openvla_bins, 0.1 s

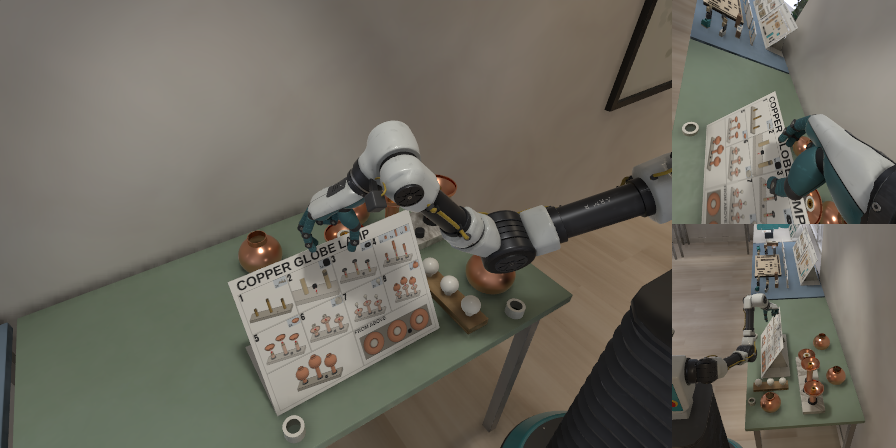R -7 38 795, 5 77 64, -99 -6 15, 56, tips 15 11 124, 24 82 125, 7 82 126, -10 40 66, -21 39 60. Base. Camera 857, -5 -77 -64

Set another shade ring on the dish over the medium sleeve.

128 128 128 128 128 128 149 128 128 128 128 128 128 128 128 128 128 128 128 128 128 128 143 130 125
